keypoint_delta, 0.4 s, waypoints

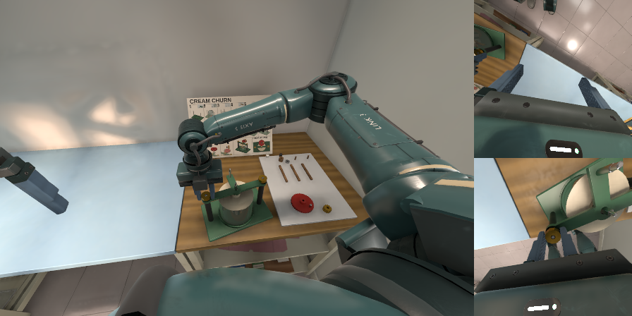R -94 398 287, 0 100 0, 99 0 13, 28. L -323 207 108, 0 100 0, -91 0 -42, 110. Base. Camera 1408, 0 66 75, 100 0 0

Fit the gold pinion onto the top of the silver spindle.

R500500500485500499515500501 L500500500 B500500500
